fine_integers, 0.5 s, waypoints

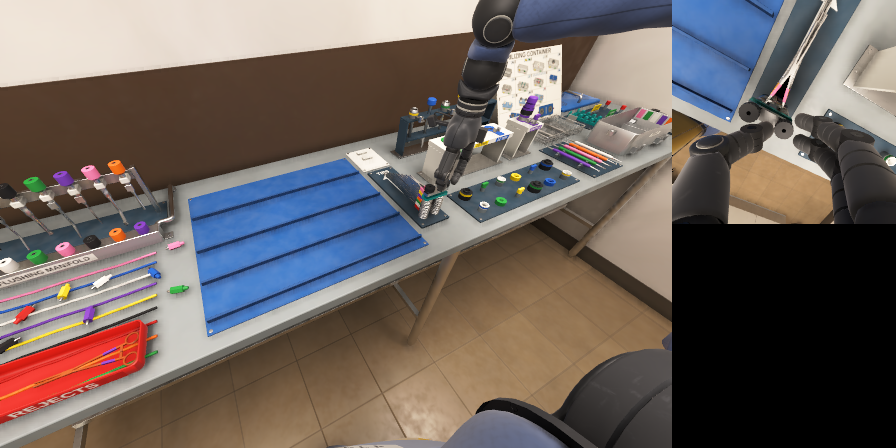R 639 -454 120, 0 0 -100, 60 -80 0, 26, tips 0 -25 176, 15 23 178, -15 24 178. Base. Head -14 44. Camera 134 -27 536, 69 -17 -70, -24 -97 0
63883,-45421,11968,29778,9911,-7,2597,0,-2508,17644,1517,2326,17827,-1517,2352,17785,0,0,0,-2457,7705

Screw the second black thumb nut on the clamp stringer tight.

63929,-45376,12150,30034,9277,159,1502,0,-2464,17641,1517,1362,17831,-1517,1580,17787,-43,55,1,-2437,7706
